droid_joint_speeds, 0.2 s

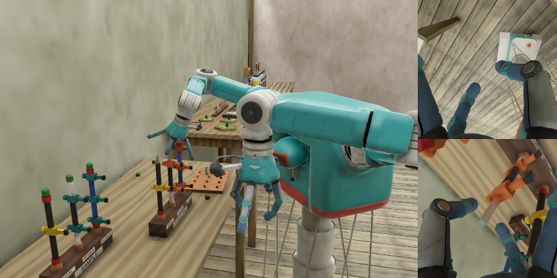R joints 86 80 -77 130 76 -96 9, 416 -358 292, 29 -37 -88, 55 82 -16, 35, tips 0 -24 123, 92 0 112, 0 24 123, -91 0 113. L joints 92 89 -71 114 -69 95 5, 388 360 367, 0 0 -100, 75 -66 0, 30, tips 0 22 123, 96 0 109, 0 -22 123, -96 0 108. Torso joints 431. Base. Camera 689 1003 728, -29 -92 -28, -95 31 -2

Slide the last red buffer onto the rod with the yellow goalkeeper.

[0.18, 0.24, 0.31, -0.45, 0.92, 0.01, -0.44, 0.72, 0.000, 0.000, 0.000, 0.011, 0.000, -0.010, 0.000, 0.000, 0.000, -0.020, 0.000, -0.021, 0.00, 0.00, 0.00, 0.01, 0.00, 0.00, 0.00, 0.76, 0.000, 0.000, 0.000, 0.000, 0.000, 0.000, 0.000, 0.000, 0.000, 0.000, 0.000, 0.000, 0.000, 0.000, 0.000, 0.00]
